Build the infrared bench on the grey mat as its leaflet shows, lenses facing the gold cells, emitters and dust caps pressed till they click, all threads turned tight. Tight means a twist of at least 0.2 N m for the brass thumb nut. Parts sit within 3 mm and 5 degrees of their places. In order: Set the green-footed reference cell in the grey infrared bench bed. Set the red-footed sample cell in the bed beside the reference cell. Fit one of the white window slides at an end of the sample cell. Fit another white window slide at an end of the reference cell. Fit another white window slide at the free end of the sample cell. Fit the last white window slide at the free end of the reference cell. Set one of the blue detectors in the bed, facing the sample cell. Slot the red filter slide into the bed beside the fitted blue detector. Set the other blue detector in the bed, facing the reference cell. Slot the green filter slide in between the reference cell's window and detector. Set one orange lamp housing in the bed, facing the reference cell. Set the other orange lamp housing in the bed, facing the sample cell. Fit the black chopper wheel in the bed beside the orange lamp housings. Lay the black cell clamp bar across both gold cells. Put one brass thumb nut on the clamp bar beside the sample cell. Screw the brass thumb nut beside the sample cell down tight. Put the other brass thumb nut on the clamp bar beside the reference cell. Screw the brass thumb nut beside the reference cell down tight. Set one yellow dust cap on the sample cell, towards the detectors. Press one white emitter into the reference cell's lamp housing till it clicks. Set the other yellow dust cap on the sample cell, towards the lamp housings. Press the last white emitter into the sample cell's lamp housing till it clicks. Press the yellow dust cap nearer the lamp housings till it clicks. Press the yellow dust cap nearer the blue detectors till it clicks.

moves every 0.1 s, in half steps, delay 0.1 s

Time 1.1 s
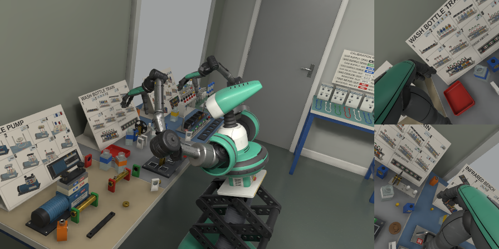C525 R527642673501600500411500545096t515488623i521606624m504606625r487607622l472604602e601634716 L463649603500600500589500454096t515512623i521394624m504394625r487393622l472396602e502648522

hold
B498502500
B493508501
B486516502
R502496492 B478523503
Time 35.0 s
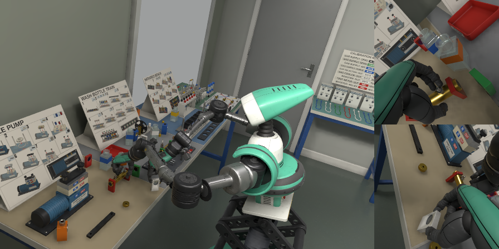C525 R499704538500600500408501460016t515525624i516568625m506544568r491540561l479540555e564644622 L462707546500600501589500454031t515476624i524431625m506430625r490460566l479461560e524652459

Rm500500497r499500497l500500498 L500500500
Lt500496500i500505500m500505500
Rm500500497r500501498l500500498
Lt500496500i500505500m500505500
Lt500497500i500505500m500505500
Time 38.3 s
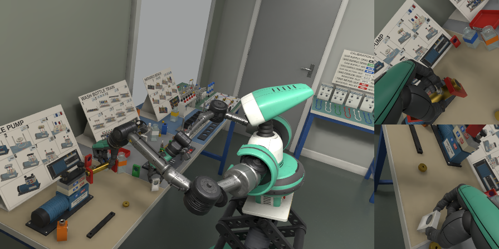C525 R499704538500600500408501460017t515525624i516568625m506545563r490543556l478541551e564644622 L450669506500600501574500432018t515471624i523437625m506437625r490458556l478458551e535646446

R502484501
R501458502
R500426506
R500402513 L502498501
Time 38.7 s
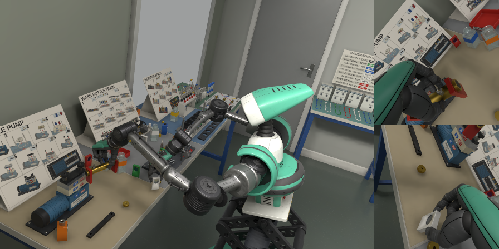C525 R499699539500600500408500460017t515525624i516568625m506545563r490543556l478541551e564641623 L450669506500600500574500432018t514471624i524438625m506437625r490457556l478458551e535646446

R501388523e516450515 L509492513500498500500
R502384534e522450523 L522484532500496500500
R503388547e525456528 L540478560500496500500
R503394559e524466530 L558480584500494500500
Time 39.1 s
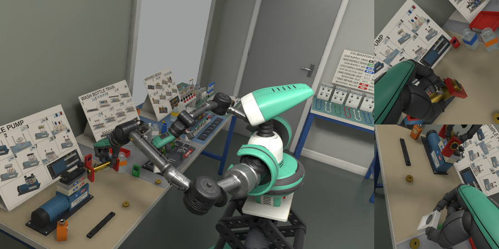C525 R499676544500600500408500460017t515525624i516568625m506545563r490543556l478541551e569631627 L453667510500600501575500434018t514471624i524438625m506437625r490457556l478458551e535645446

R502402570e528474538 L567486602500492500500
R503410580e531478543 L570490607500492500500
R504422591e535480544 L570498607500492500500
R504428597 L570498607500490500500
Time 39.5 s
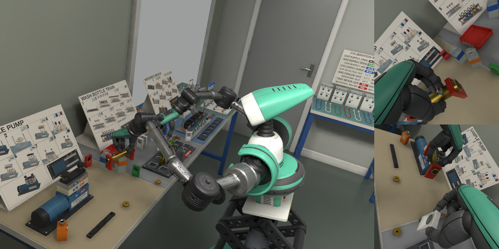C525 R500656560500600500408500460017t515525624i516568625m506545563r490543556l478541551e575626636 L467665531500600501578501438018t514471624i524438625m506437625r490457556l478458551e531643450

R504438604 L572502607500490500500
R503448607 L572504607501492498500
R504458612 L570506607501492498500
R503466616e537504543 L570508607500492500500e461472574
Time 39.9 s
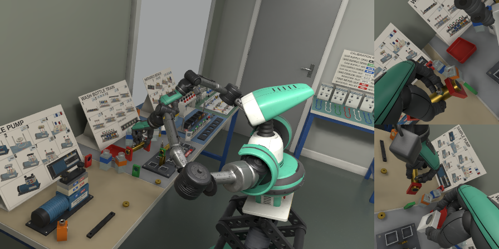C525 R501642585500600500408500460017t515525624i516568625m506545563r490543556l478541551e583626645 L484666557500600501583500444018t514471624i524438625m506437625r490457556l478458551e523639462

R505474616e538504539 L570510607500490500500e466468586
R505482616e535508536 L571512605500490500500t503479493i498510497e468474593
R505490602e529512530 L571516605500492500500e473476603
R504500576e520514523 L569520604500492500500
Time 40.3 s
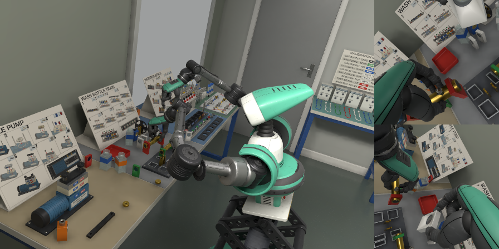C525 R501638606500600500408500460017t515525624i516568625m506545563r490543556l478541551e590628653 L497669576500600500586500449018t514471624i523438625m506437625r490457556l478458551e517634481

R503502547e515506513 L569524602500492500500
R501502519 L567528602502490501500
L568538600502492501500
L565546597500492500500
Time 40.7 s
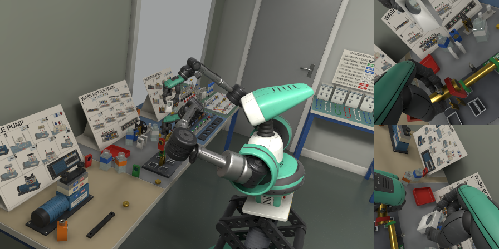C525 R501639615500600500408500460017t515525624i516568625m506545563r490543556l478541551e592629655 L512675598500600501589501455018t515471624i523437625m506437625r490457556l478458551e516632506

L558562586500494500500e516514605
L548578571500494500500e516524584
L532582545502496501500e511534560
R501498498 L515572519e504530528
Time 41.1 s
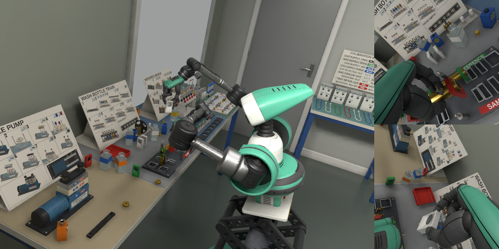C525 R501639615500600500408500460017t515525624i516568625m506545563r490543556l478541551e592629655 L523689615500600500591500459018t515471624i523437625m506437625r490457556l478458551e519637524

L503550503
hold
L501504498
hold
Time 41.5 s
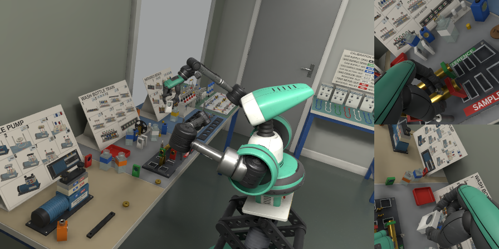C525 R501639615500600501408500460017t515525624i516568625m506545563r490543556l478541551e592629655 L524698617500600501591500459018t515471624i523437625m506437625r490457556l478458551e519640525

hold
hold
hold
R502496499 L501496498
hold
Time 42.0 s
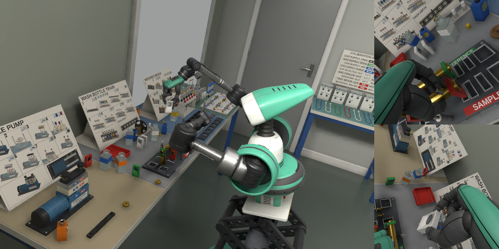C525 R501639615500600500408500460017t515525624i516568625m506545563r490543556l478541551e592629655 L524698617500600501591500459018t515471624i523437625m506437625r490457556l478458551e519640525

hold
hold
L500498500498500499500
L499502502492500500500
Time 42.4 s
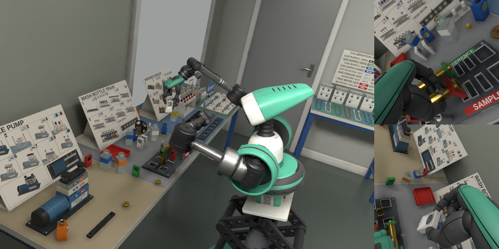C525 R502639615500600500408500460017t515525624i516568625m506545563r490543556l478541551e592629655 L524698616500600500591500459018t515471624i523437625m506437625r490457556l478458551e519640525

L499506504485500502500
L499510502
L500510500496500501500
L501508498
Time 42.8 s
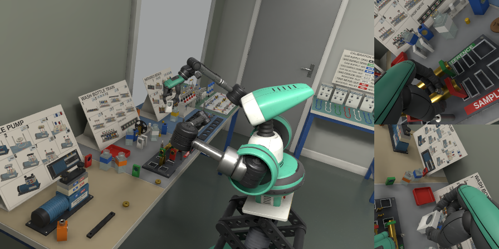C525 R502639615500600500408500460017t515525624i516568625m506545563r490543556l478541551e592629655 L524700617500600493591498459018t515471624i523437625m506437625r490457556l478458551e520640528

L501508498
L500508500
L500510500
L500508500
